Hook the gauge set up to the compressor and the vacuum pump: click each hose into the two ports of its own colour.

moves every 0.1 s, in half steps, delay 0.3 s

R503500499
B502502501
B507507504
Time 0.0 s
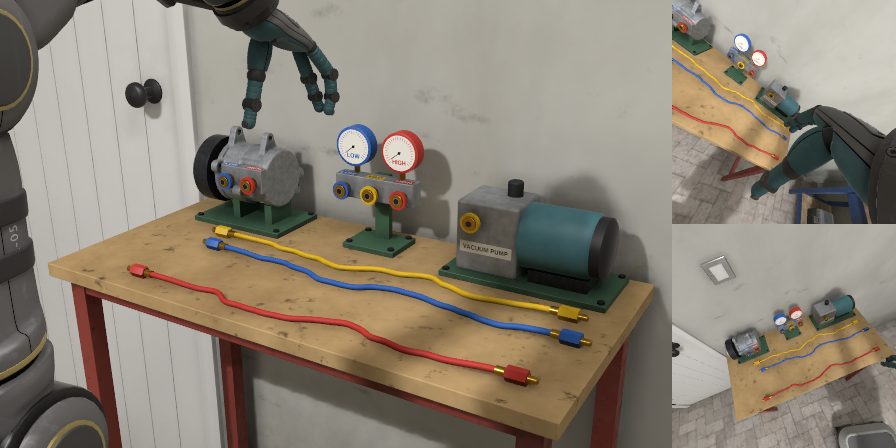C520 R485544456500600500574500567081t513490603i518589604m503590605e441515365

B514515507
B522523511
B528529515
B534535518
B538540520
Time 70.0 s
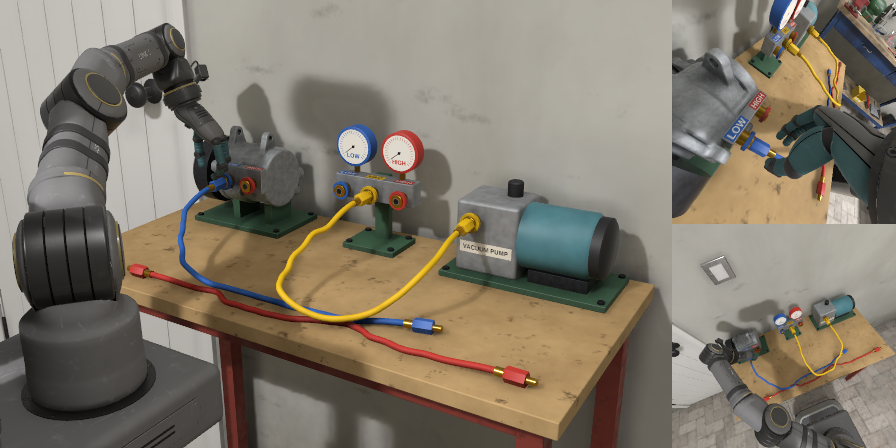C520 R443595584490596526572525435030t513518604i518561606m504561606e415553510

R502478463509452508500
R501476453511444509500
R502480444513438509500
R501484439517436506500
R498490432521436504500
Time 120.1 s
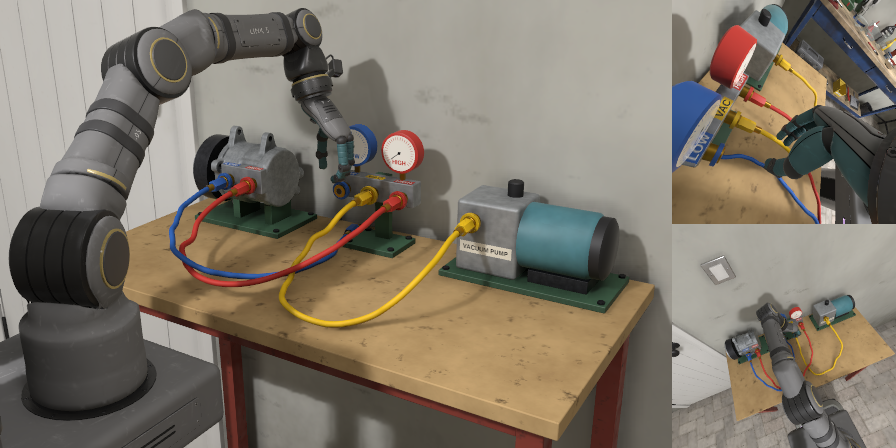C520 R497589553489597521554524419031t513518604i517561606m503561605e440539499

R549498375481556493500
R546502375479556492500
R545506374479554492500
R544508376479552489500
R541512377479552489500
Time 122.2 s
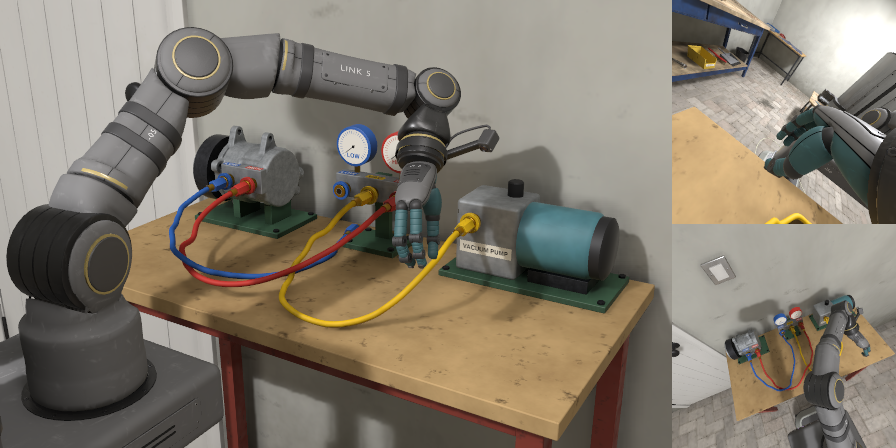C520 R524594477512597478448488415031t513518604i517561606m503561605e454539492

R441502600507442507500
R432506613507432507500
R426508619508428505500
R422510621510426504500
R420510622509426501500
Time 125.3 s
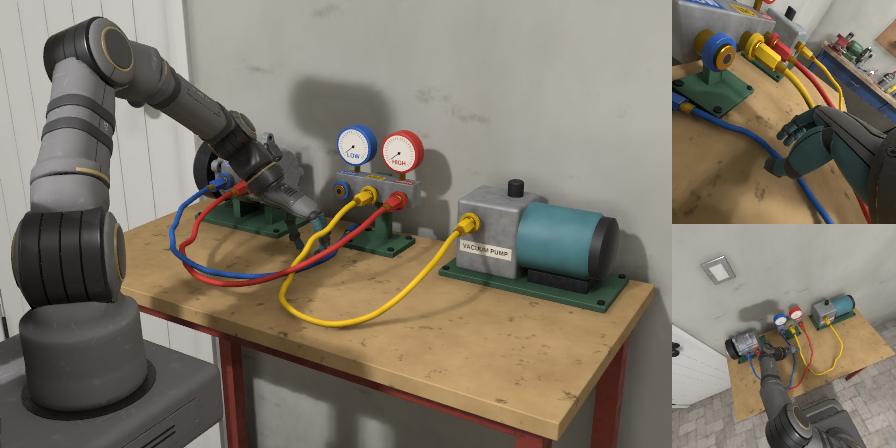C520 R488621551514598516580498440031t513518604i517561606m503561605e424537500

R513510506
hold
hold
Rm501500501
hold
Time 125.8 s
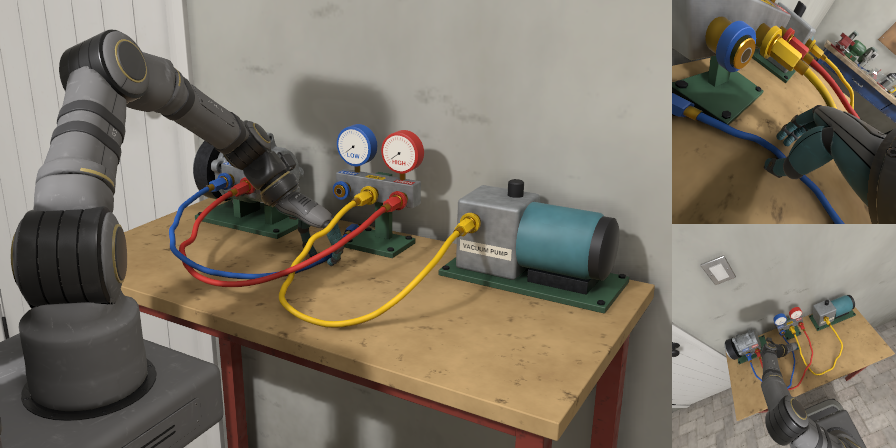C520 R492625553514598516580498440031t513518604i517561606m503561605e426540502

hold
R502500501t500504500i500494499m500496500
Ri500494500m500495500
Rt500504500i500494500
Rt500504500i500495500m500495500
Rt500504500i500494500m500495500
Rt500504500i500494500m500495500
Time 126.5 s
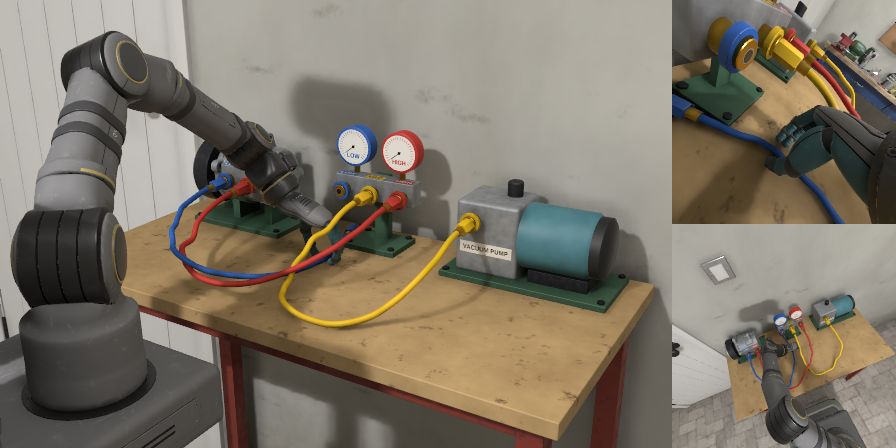C520 R492625553514598516580498440023t513521604i517556605m504557605e426540503

Rt500504500i500495500m500495500
Rt500504500i500494500m500495500
Rt500504500i500494500m500495500
Rt500504500i500494500m500495500
Rt500504500i500493499m500495500
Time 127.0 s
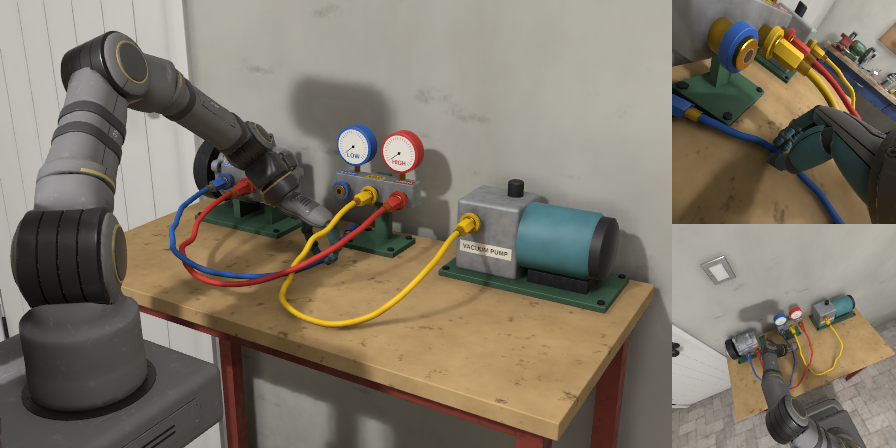C520 R492625553514598516580498440009t513527604i517548606m504550605e426540503

Rt500505500m500495500
Rt500506500i500498500m500494500
Rt500503499m500494499
R499504502t500505499i500495499m500498499
Rt500511496i499491496m500496497
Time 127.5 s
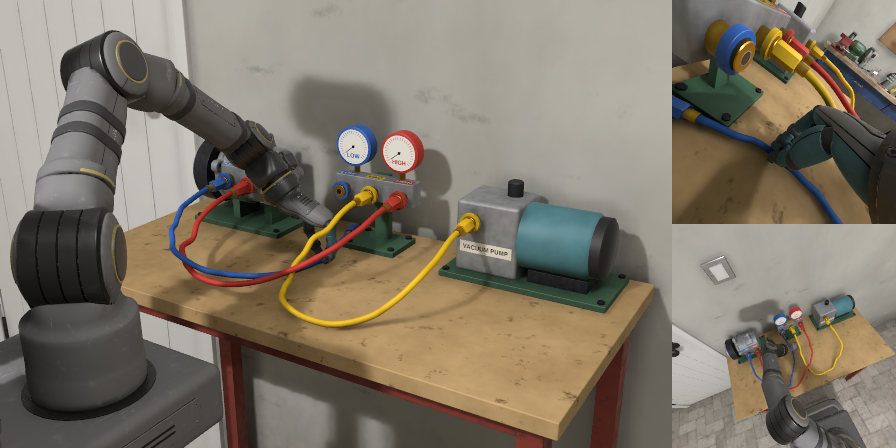C520 R492624553514598516580498440003t513528605i518543606m504545606e426540502

Rt501518494i498487495m500494496
Rt502521492i498486494m500492496
hold
hold
hold
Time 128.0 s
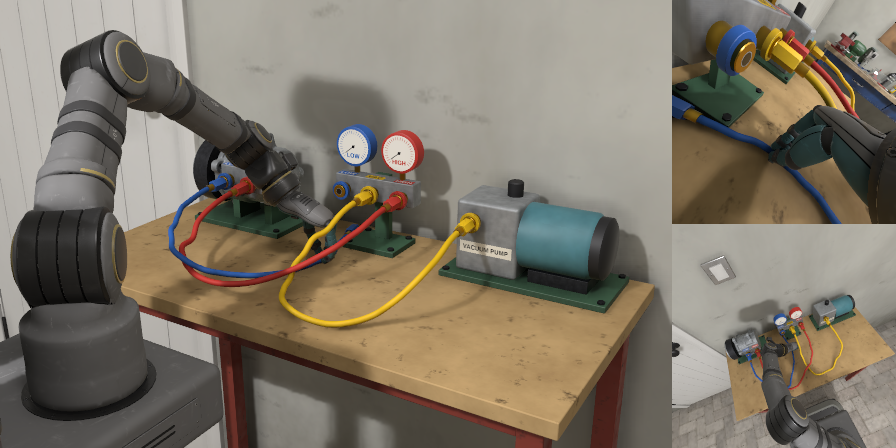C520 R492624553514598516580498440002t511529605i515542605m503544606e426540502

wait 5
R497504498
R494504494
R486504489
R480504483
R474504478
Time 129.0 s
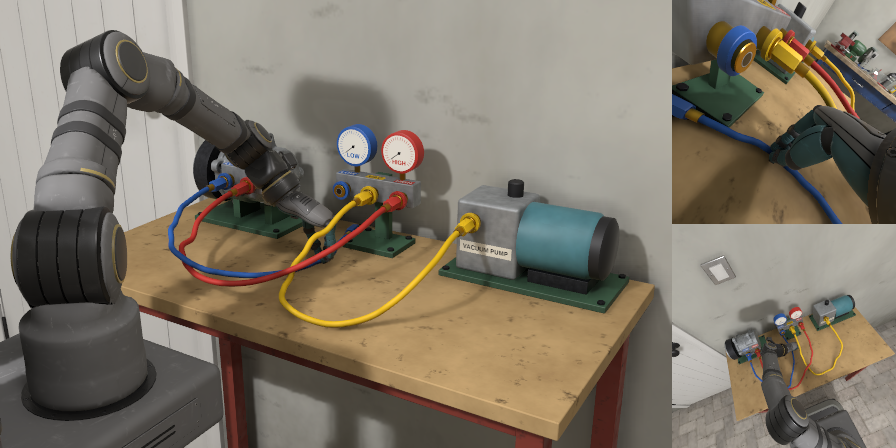C520 R492624553514598516580498440000t511529605i517540605m503544606e426540502

R470504476
R472504477
R474504478
R480504483
R486504489
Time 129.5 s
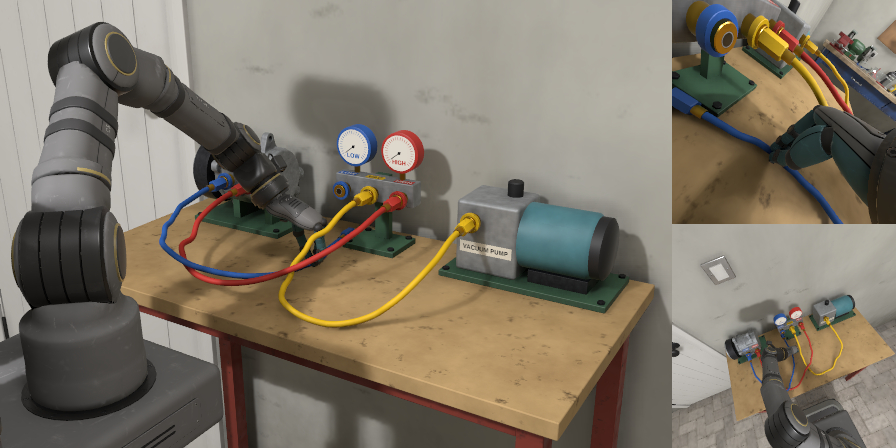C520 R487624549514598516580499440000t511529605i517540605m503543606e423537499

hold
hold
hold
hold
hold
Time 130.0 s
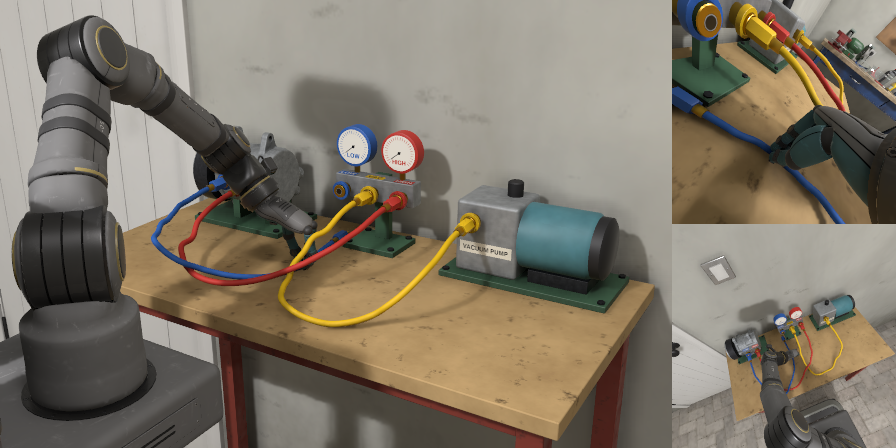C520 R484624547514598516580499440000t511529605i517540605m503543606e421535498

R494504494
R488504490
R477504480
R467504474
R458504466
R451504462
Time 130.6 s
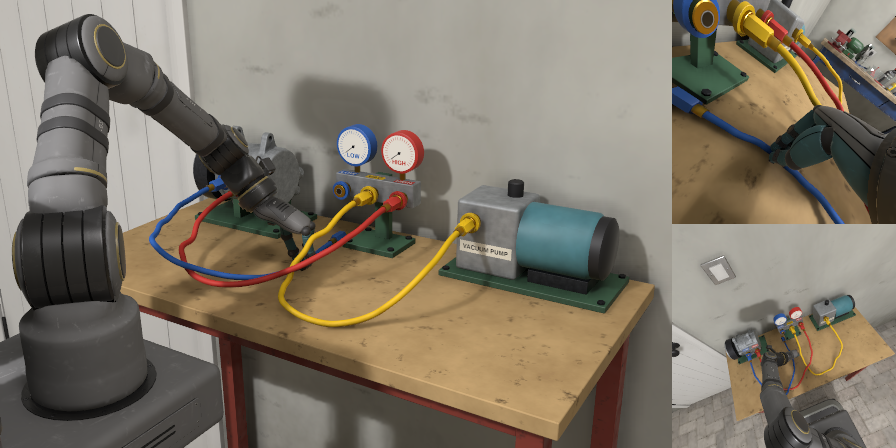C520 R482624546514598516580499440000t511529605i517540605m503543606e420534497

R449504458499496502500
R451504454499492502500
R453504451499490502500
R454504449498488499500
R459504453498488499500
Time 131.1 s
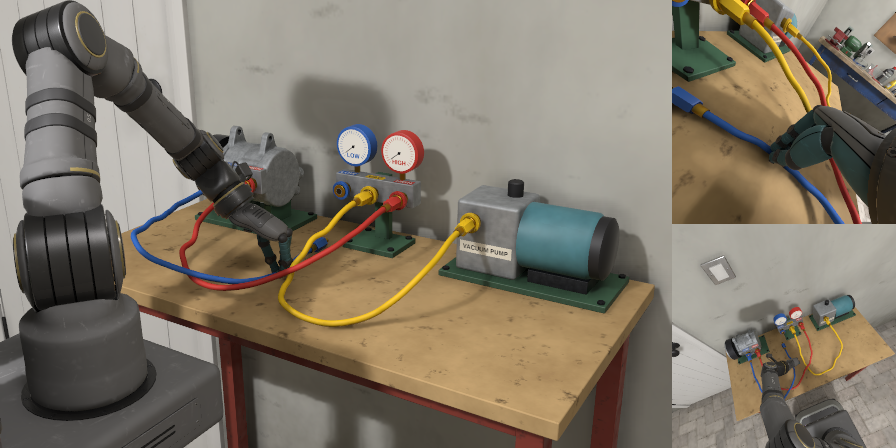C520 R473624539514598517581499441000t511529605i517540605m503543606e417530492

R463504457498488499500
R473504468499490502500
R481504478
hold
R495504492
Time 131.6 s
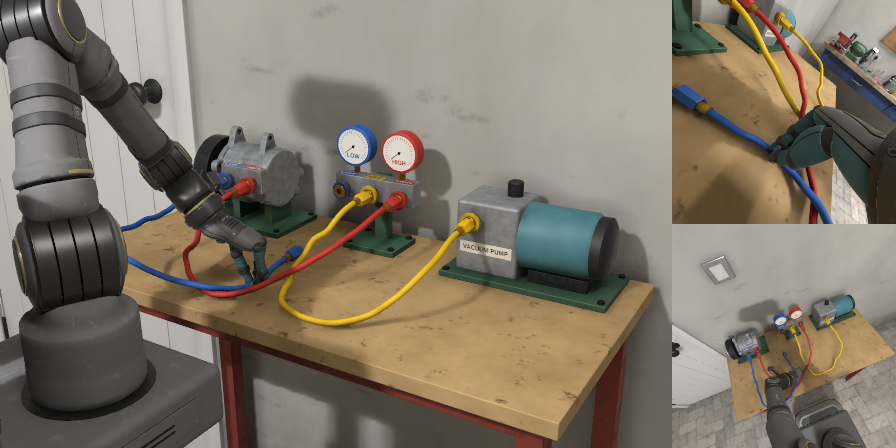C520 R465624529513598518585498448000t511529605i518540605m503543606e414524482

hold
hold
hold
R502500501500500500500
hold
hold
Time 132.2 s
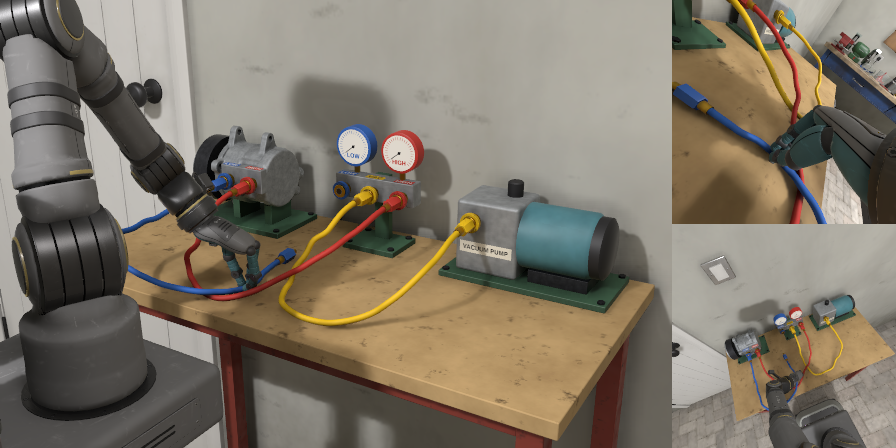C520 R463624527512598518586499449000t511529605i517539604m503543605e415522479

R501500498
R502500501
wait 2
Rt503521492
hold
R501502498t503518494i500496498m501497498
R500504496t502506497i501508501m501506499
Rt502492499i502522503m501515500
Rt501487500i500525503m500516500
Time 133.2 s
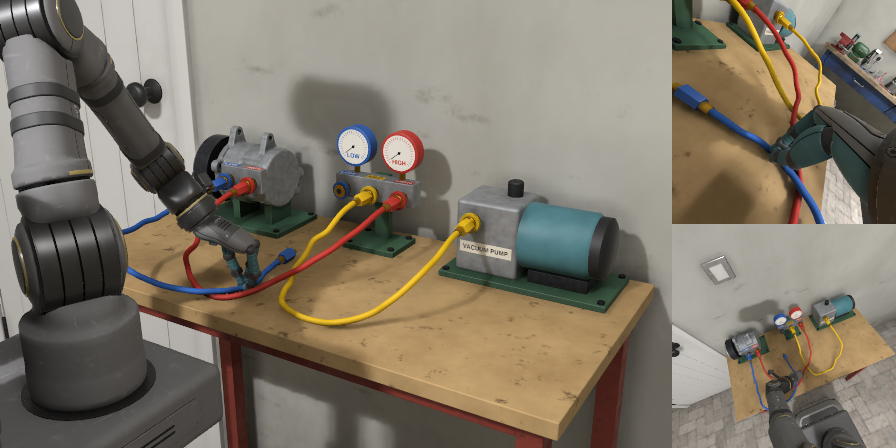C520 R463624528512598518586499449000t511529605i517536603m503543605e415522479

Rt501486500i500525501m500515500
R504504498497500501500t500492500i499521500m500511499
R504504498t500497500i499518500
Ri499515501m500504500
R503500499500500500500i499512501m501500500
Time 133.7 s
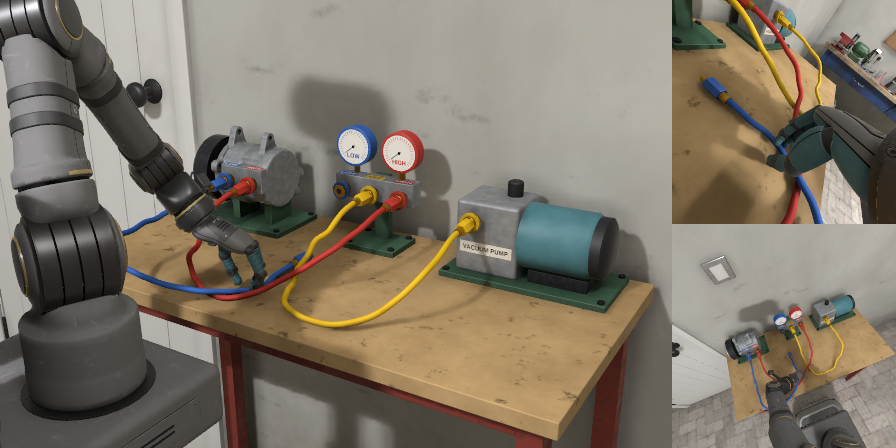C520 R462624527512598518586499450021t513521604i518552604m503559605e415522479

R503494502m500498500
R505486508i500509501m500495500
R506476513i500507501m500493500
R510472525500502500500i500499501m500493500
R516472539499502497500i501492501
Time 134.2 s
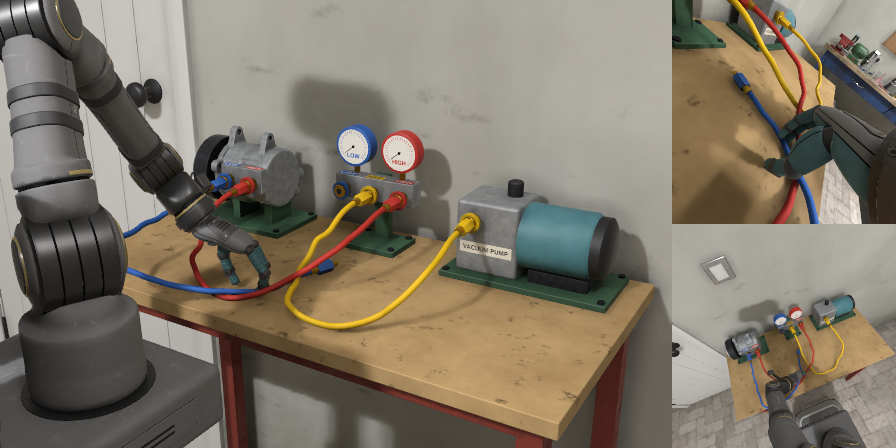C520 R462624527512598517586498450036t513518604i517564604m503568605e415522479

R523478553496504495500i501491500
R531486560495506492500i501493500
R535494565495508492500m500501500
R537496569495508492500
R536498566495508492500
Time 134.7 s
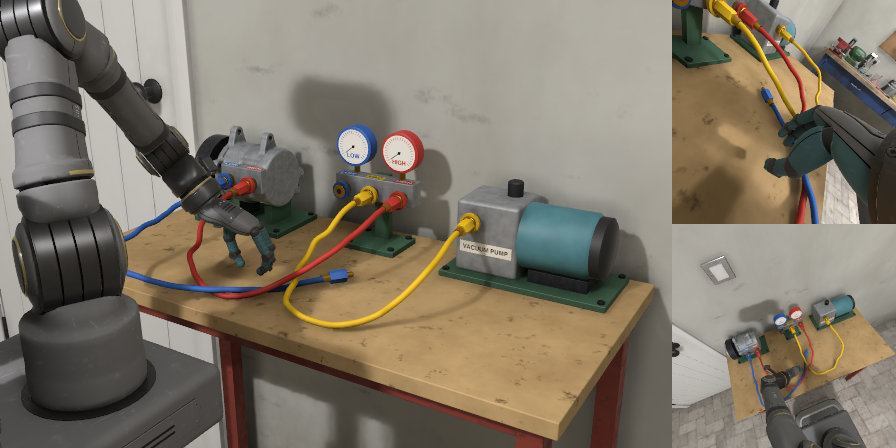C520 R465618535514598516585496448031t513518604i518563605m503560605e415525483

R533498559497506493500
R526498545499504494500
R520498532498502496500
R513498518499502497500
hold
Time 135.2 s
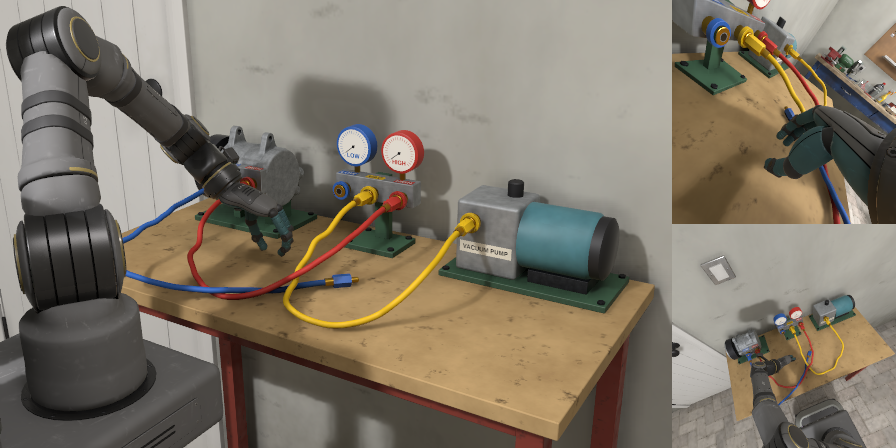C520 R472617548520597511582490444030t513518604i518561605m503561605e414533494

hold
hold
R494494491502506501500t500503500i500497500m500497500
R486488481501514503500t500502500i500498500m500499500
R472478463502528508500t501508498i500495499m500498499
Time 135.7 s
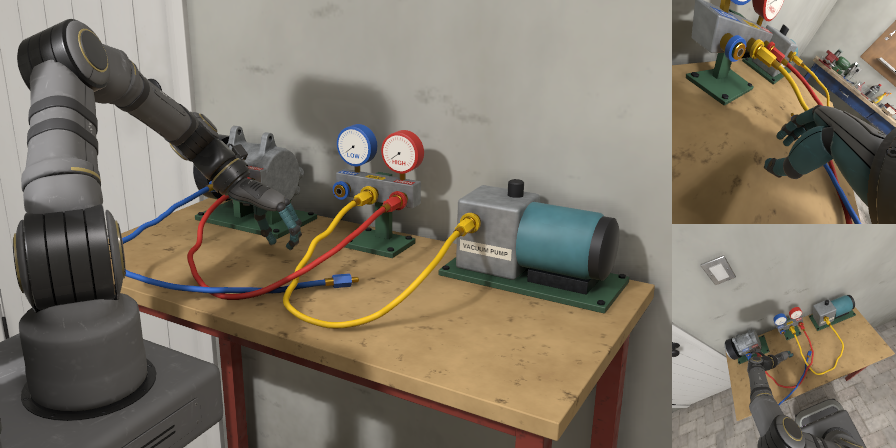C520 R475617552522597510581487443030t513518604i518561605m503561605e415536498

R458468447501540513500t500499500i499500500m500500501
R445464429501552517500t500505499i500497499m500498500
R436466419499560521500t499499501i500500501m500499501
R430476417498566522500t500502500i500499500m500499500
R426488422498568522500t501508498i500495499m500497499
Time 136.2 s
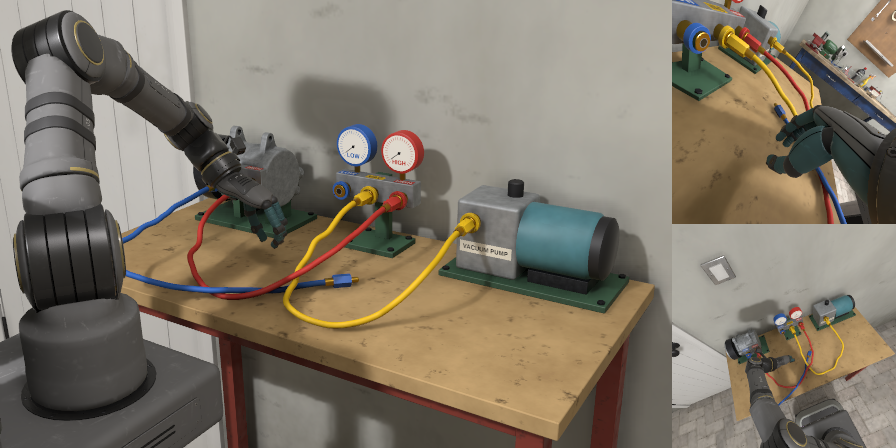C520 R469613545519598508570492429024t513522604i518558605m503559605e415533495

R421502430498566518500t500499500i499500500m500499500
R417514440499564513500i500501501
R420518451500558507500i500503501
R431520463501550503500
R449514477500536500500
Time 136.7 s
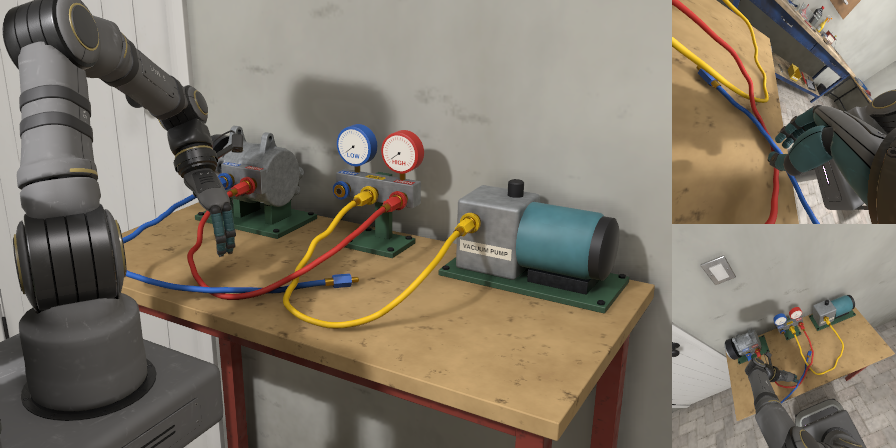C520 R453610528507600501529499404018t513526603i517555605m503557605e416527487

R466510486500524500500
R484506492
hold
hold
hold
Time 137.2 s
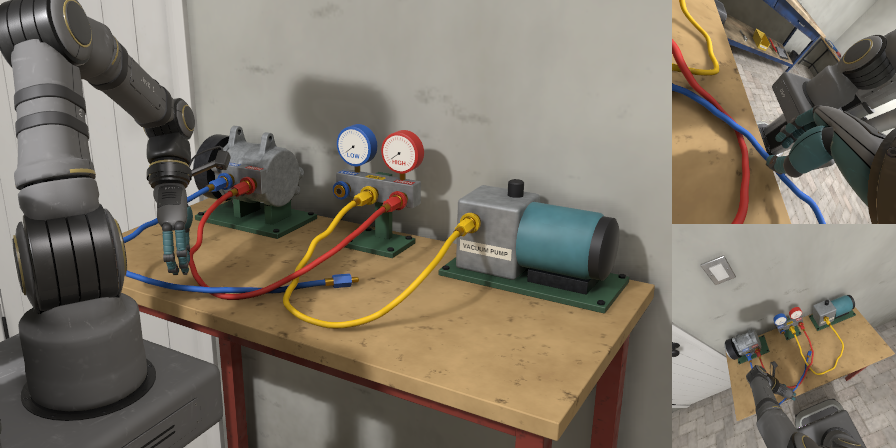C520 R440614521506600500498500400023t513522604i518557605m503557605e415525485

R503504499
R503508499
R503520499
R503528499
R503534499
R503534499
R501528498
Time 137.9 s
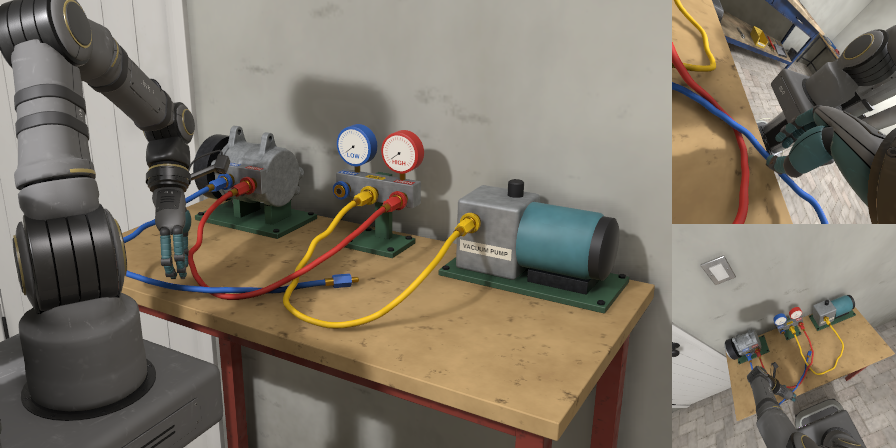C520 R439615521505600500498500400023t513522604i518557605m503557605e415526485

R501520498
hold
hold
R502500501
hold
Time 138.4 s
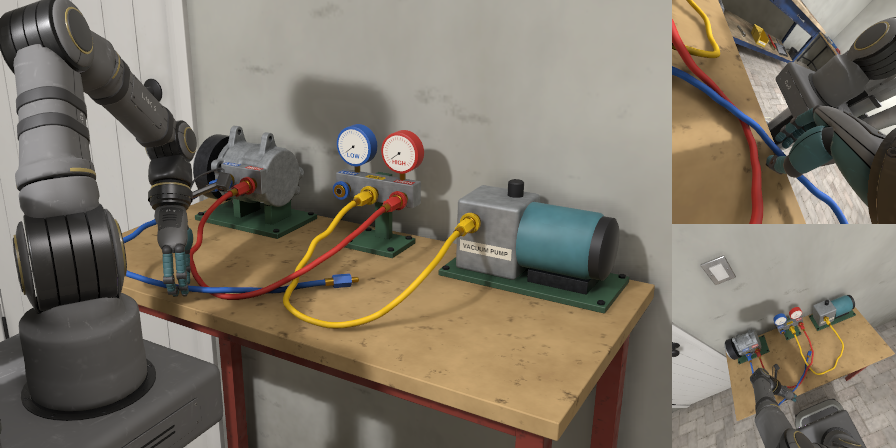C520 R440622521506600500498500400023t513522604i518557605m503557605e414528489

hold
Rt500502501i500497500m500497500
R501500498t500504501i500494500m500495500
R501500498499500502500t500505500m500495500
Rt500506500i500494500m500494500
Rt500506500i500494500m500494500
Rt500505500i500494500m500494500
Rt500505500i500494500m500494500
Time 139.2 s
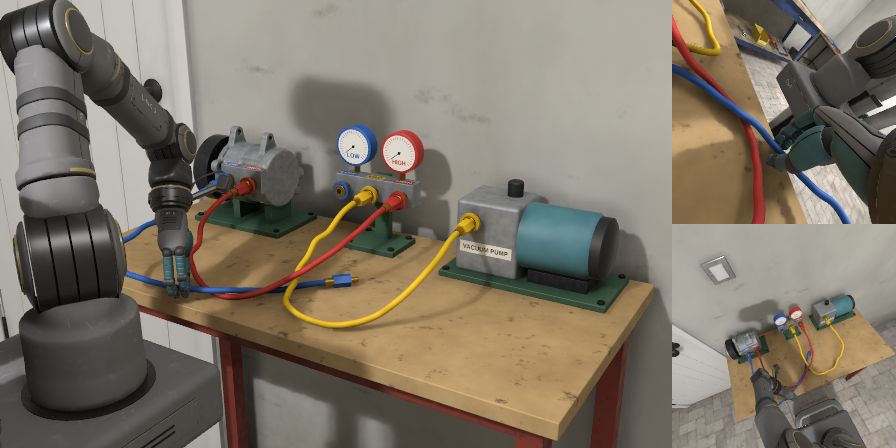C520 R439623521505600500498500400014t513525605i518552606m503552605e414529489

Rt500507499i500492499m500494499
Rt500506499i500492498m500493499
Rt500504499i500496499m500493499
Rm500492499
Rt501512497i499493498m501496498
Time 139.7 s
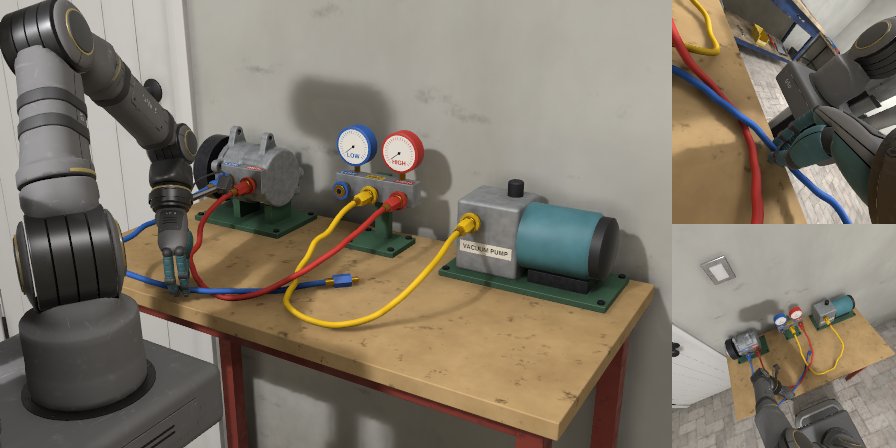C520 R439623521505600499498500400007t513527606i518547607m503546606e414529489

Rt501522493i499487495m501494495
Rt503530489i498482493m501492494
Rt503530488i498481492m501490494
Ri497482492
Rt503530488
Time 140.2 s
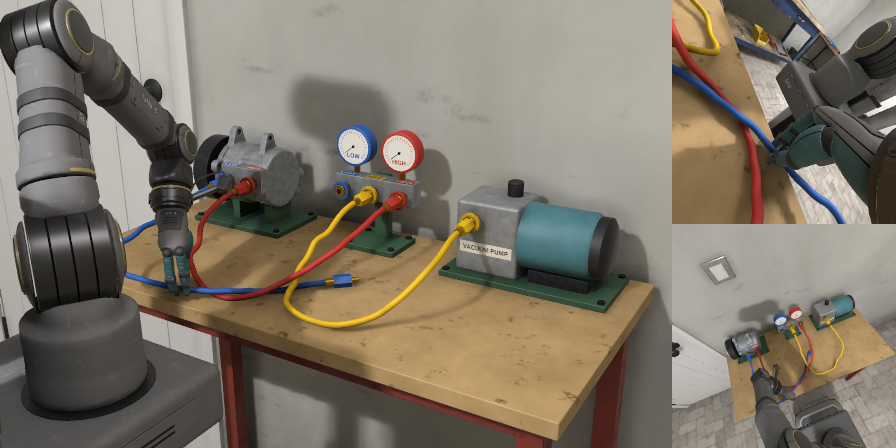C520 R439623521505600499498500400006t513526606i518546606m503544607e414529489

Ri498482492
hold
hold
hold
hold
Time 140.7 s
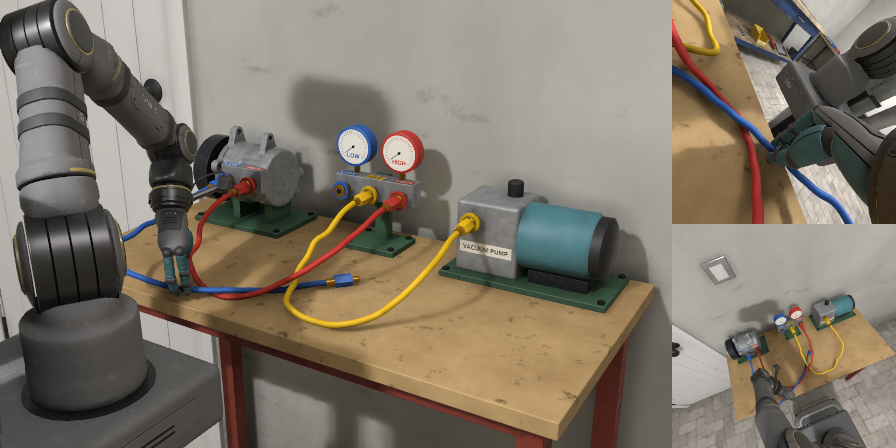C520 R439623521505600499497500400005t513527606i519545606m504545607e414529489

R502500501500496500500
R500498500500490500500
R500498500500478500500
R498496499500466500500
R500494500500456500500
R498494499500450500500
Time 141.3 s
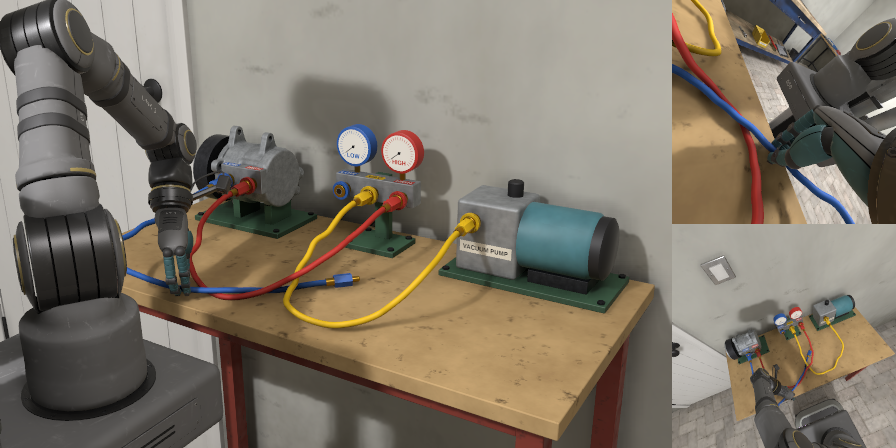C520 R440623521505600500500500400005t513527606i518546606m504545607e414529489

R500494500500446500500
R500492500500446500500
R502490501500448500500
R503488499500450500500
R504486500500450500500
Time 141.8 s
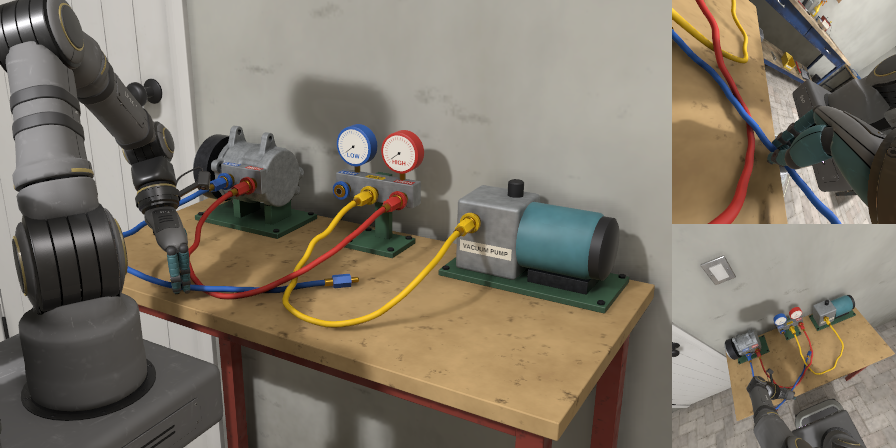C520 R439622521505600501531500405005t513527606i518546607m504544606e412526485

R505486503500450500500
R505486503500452500500
R505486503500452500500
R505486503500456500500
R506488502500462500500
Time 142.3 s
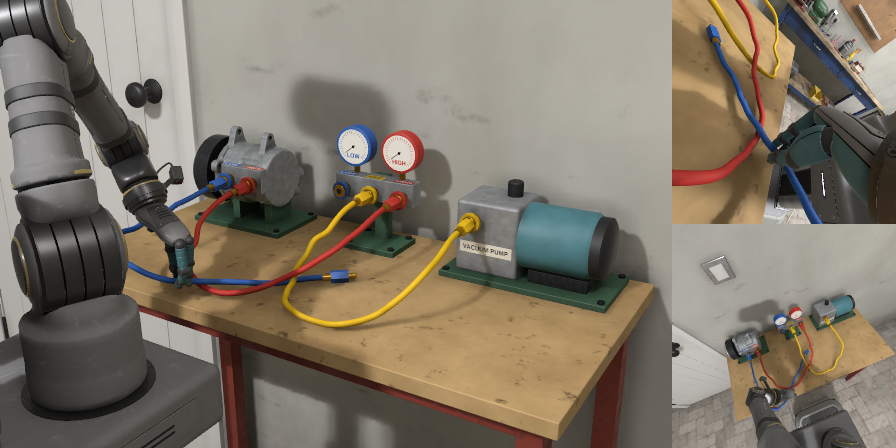C520 R439619521504600503565500424006t513527606i517547607m504544606e413522478

R504492500500470500500
R504494500500480500500
hold
R502498501
R500498500502498501500
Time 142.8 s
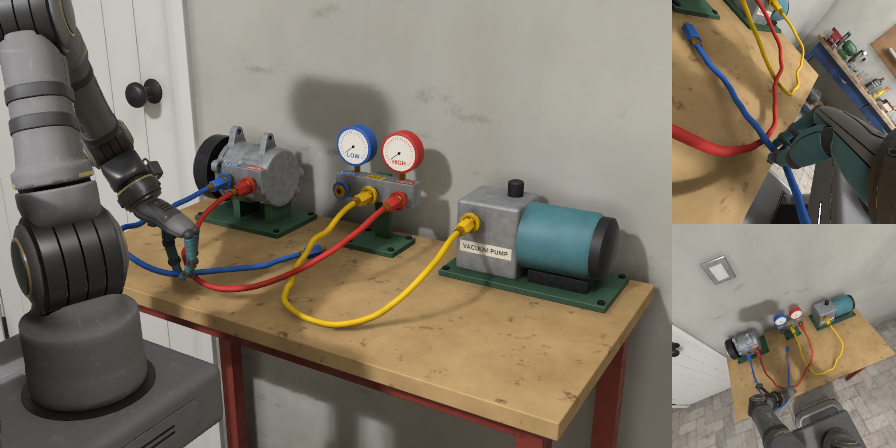C520 R440617522503600504585499448005t513527606i517547607m504543606e416519472

hold
hold
R503500499
hold
hold
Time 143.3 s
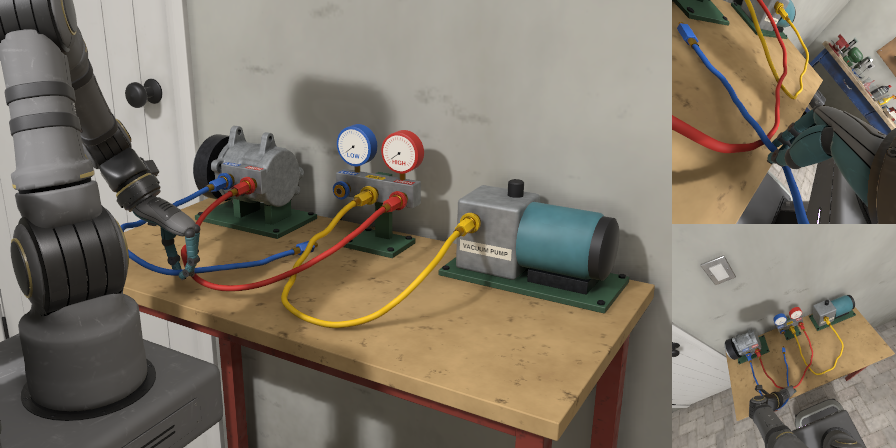C520 R440616522502600504588500452005t513527606i517547607m504543606e416519470

R503500502500496500500
R506498506500492500500
R511498512500486500500
R518496516500482500500
R524498522500482500500
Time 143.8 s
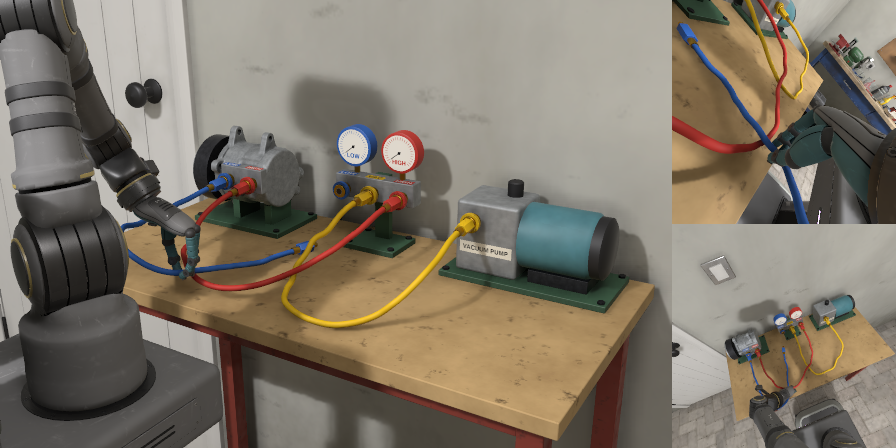C520 R440616522502600505588500452005t513527606i517547607m504543606e416519470

R526498526500484500500
R526498526
R526498526502498501500
R525500521502508501500
R520502517502516501500
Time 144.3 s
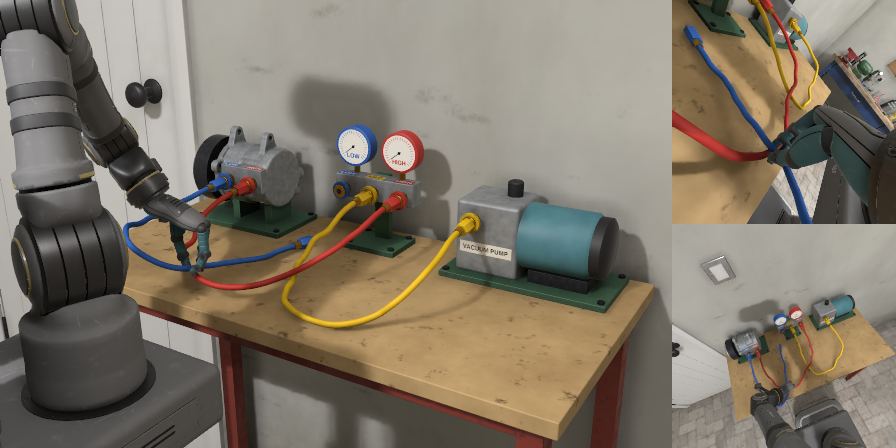C520 R444616527502600504593500463005t513527606i517547607m504543606e416519472

R513502509500528500500
R510502504500538500500
R508504498500544500500
R507504497500546500500
R507504497500542500500
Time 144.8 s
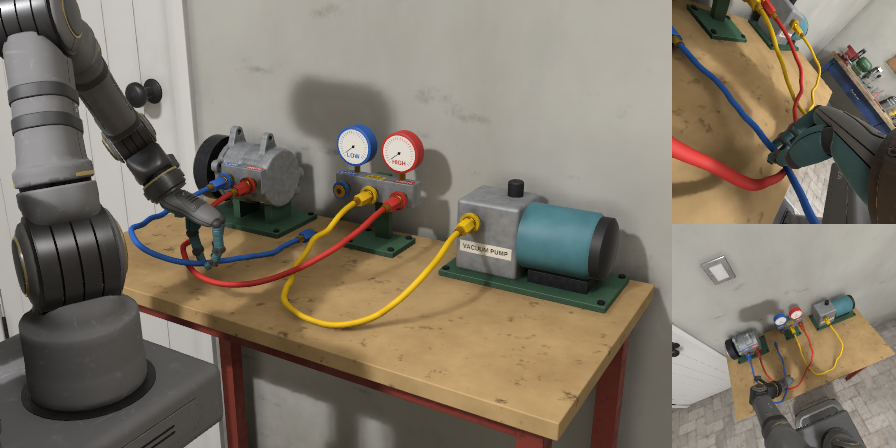C520 R448616531502600505590500456005t513527606i517547607m504544606e415521476

R507502497500538500500
R506502499500528500500
R504502498500520500500
hold
hold
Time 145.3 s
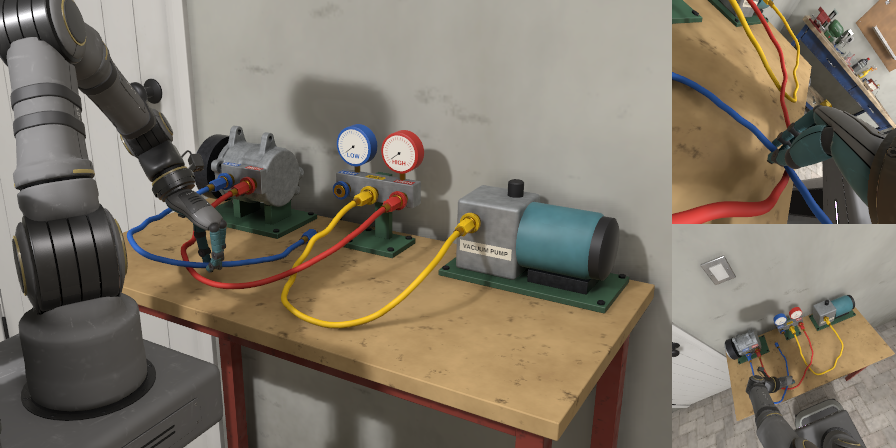C520 R450617530504600503569500427005t513527606i518547607m504544606e414525484

hold
hold
hold
hold
Rt502520492i499488495m500496497
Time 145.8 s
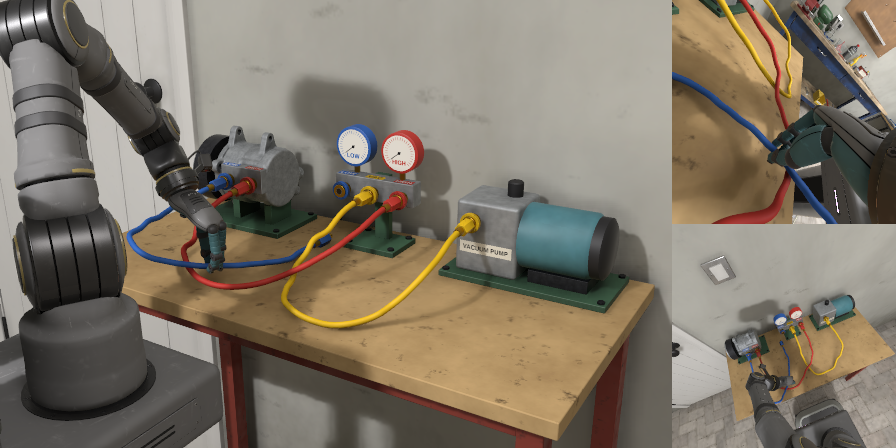C520 R450617530504600503564500423005t513527606i518547607m504544606e414526485

Rt501504497i500503499m500508499
Rt500492499i500513499m500515499
Rt500489499i500514498m500516499
Rt499488500i500513498
Rt500494500m500505500
Ri500502500
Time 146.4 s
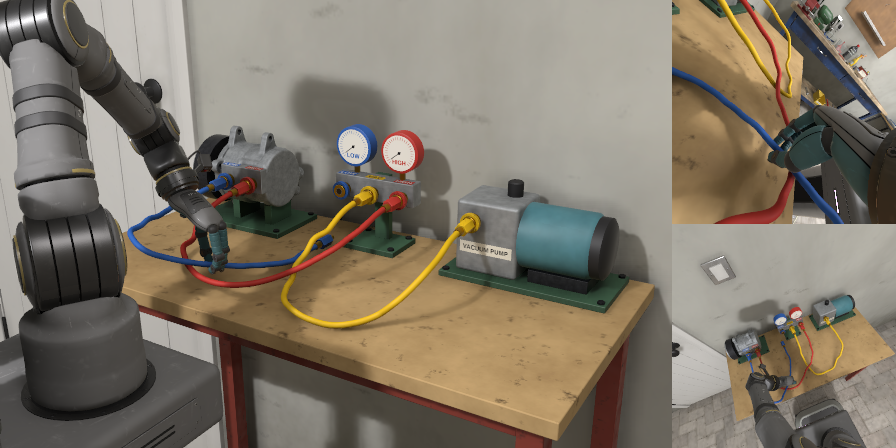C520 R450617530504600503564500423020t513523605i518556606m504556605e414526485

Ri500498501
R502498501t500501500
R503496502m500499500
R507488504
R513482509501500498500
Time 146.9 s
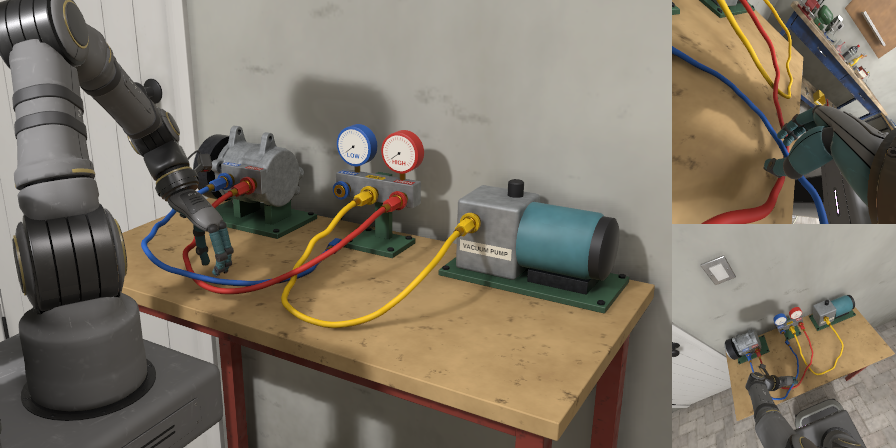C520 R450617530504600503564500423032t513517605i518562605m504561605e414526485

R526476519503496495500
R540476530503492492500
R558484542504488486500
R574490552506484483500
R582498557507482481500
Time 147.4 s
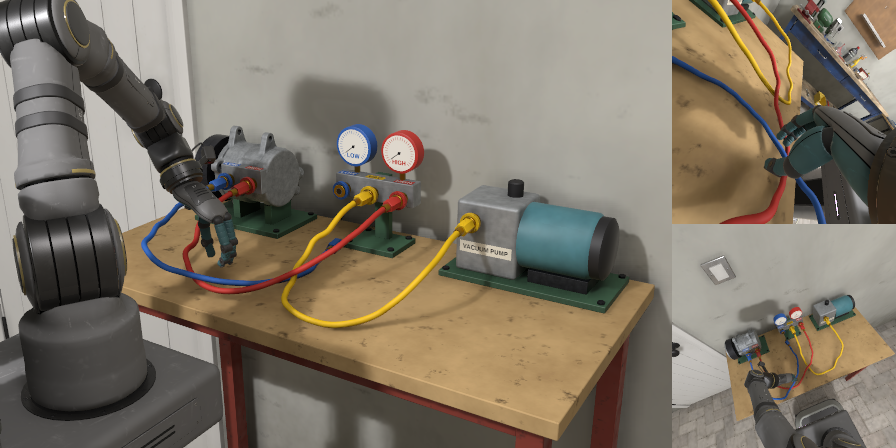C520 R453614532506600504565500424030t513518605i518560605m504560605e415525484

R585500559507482481500
R584504558506484483500
R579506558506488487500
R575508557503492492500
R572510555
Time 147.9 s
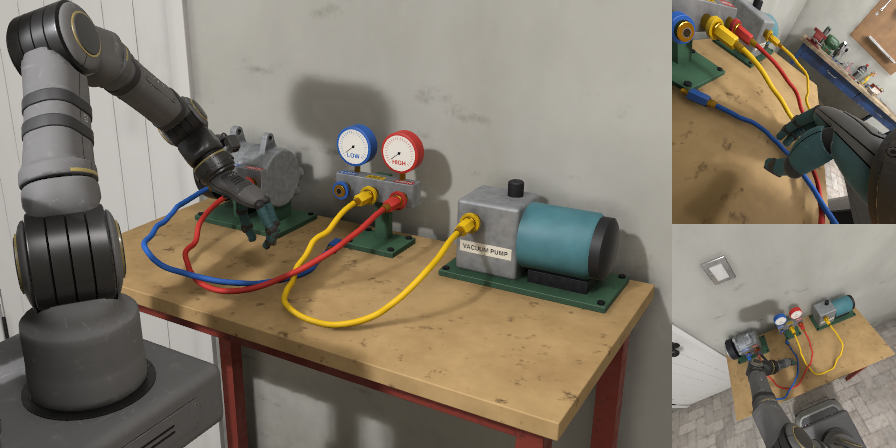C520 R471613546518598510574493433030t513518605i518560605m504560605e416531493

R565512554
R559512552
R548512547
R540510542
R526508531
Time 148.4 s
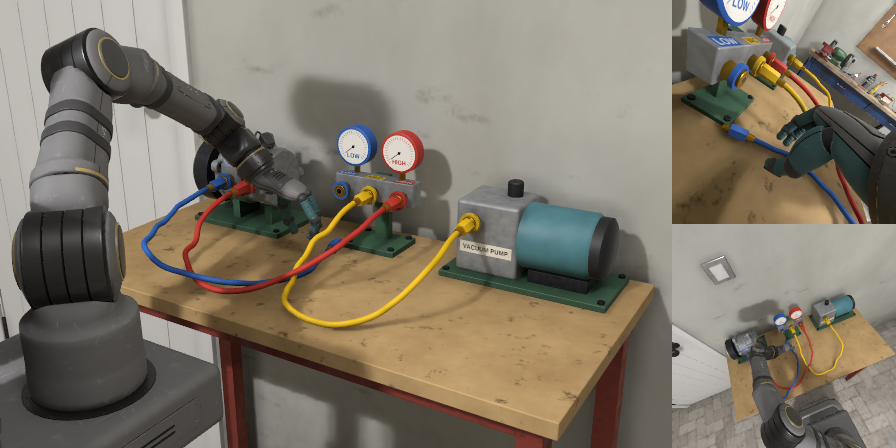C520 R485615557521597511576491435030t513518605i518560605m504560605e421539502

R518504521
hold
hold
hold
R501500498
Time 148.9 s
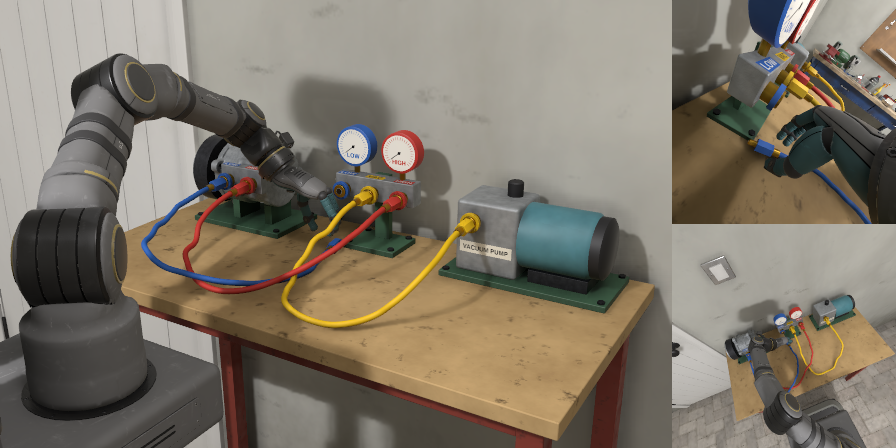C520 R492617565521597511576491435030t513518605i518560605m504560605e427548508

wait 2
R504500498500496500500
R508504495500492500500
R513508491498486499500
R516514489497482498500
R518520487498480496500
R516524489498482496500
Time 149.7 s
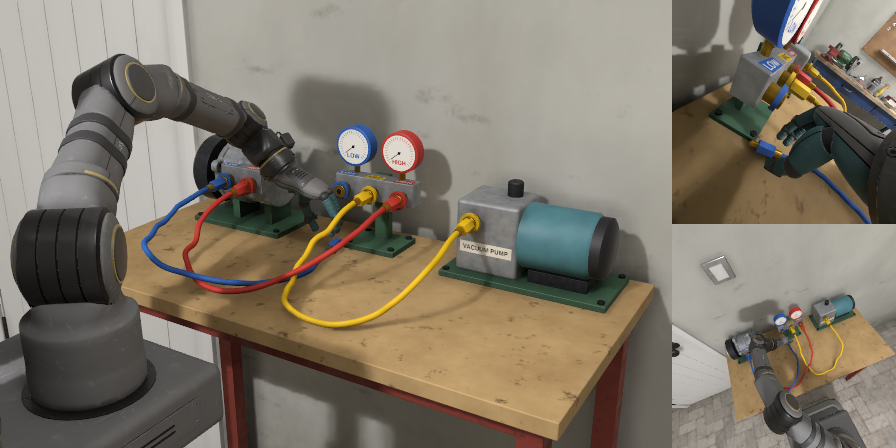C520 R492617565521597512577491437030t513518605i518560605m504560605e427548508

R512526493498486499500
R506526494
R504520498
R501514498
hold
